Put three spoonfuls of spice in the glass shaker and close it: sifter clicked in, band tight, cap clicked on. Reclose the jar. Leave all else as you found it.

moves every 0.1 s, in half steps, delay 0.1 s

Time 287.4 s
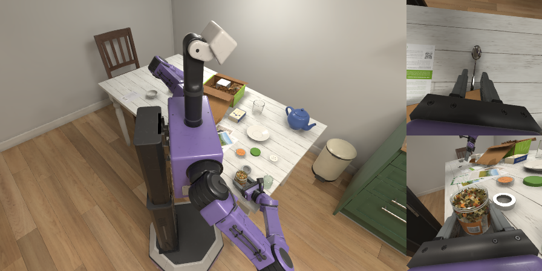C544 R557736411452528583587500550063e561678296 L467733545458585467437500578030e448634514

L491542494
L495526495500498500500
hold
hold
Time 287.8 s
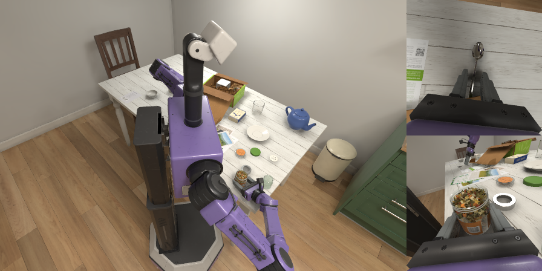C544 R557736411452528583587500550063e561678296 L466739544460585466436500576030e448637515

hold
L498500500500500500470
hold
hold
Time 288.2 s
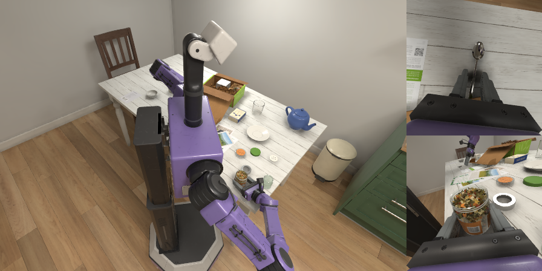C544 R557736411452528583587500550063e561678296 L466739544460585466435500576006e448637515

L500500500
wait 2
R500494500 L492490492
R500486498 L485478484500502500500
R502474492500506498500 L482460469498506498500
R502466480498512498500 L494448456497516495500
